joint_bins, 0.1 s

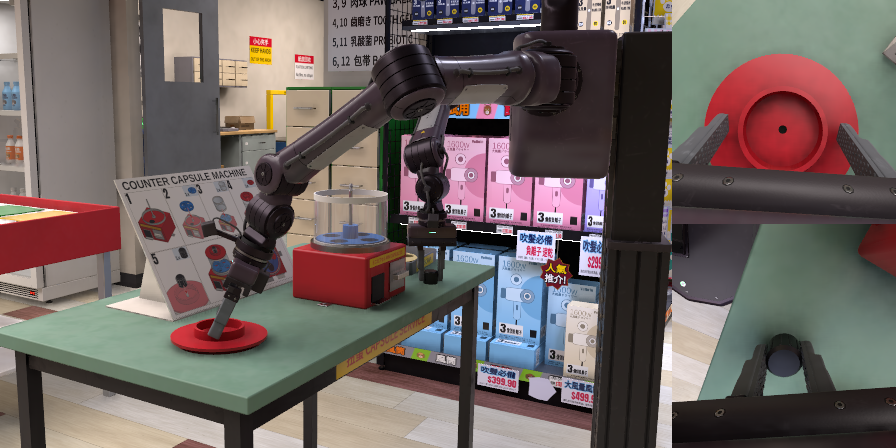R joints 91 35 -127 122 -58 -18 -114, 315 -138 19, 0 0 -100, 96 26 -1, 33. L joints 91 53 -124 79 -39 -12 -45, 607 400 37, 41 13 -90, 31 -95 0, 110. Torso joints 720. Base. Camera 66 1577 420, 27 -95 -16, -96 -27 1

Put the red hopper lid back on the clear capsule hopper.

128 128 128 128 128 128 128 58 127 128 129 127 128 128 127 255 128 128 128 128
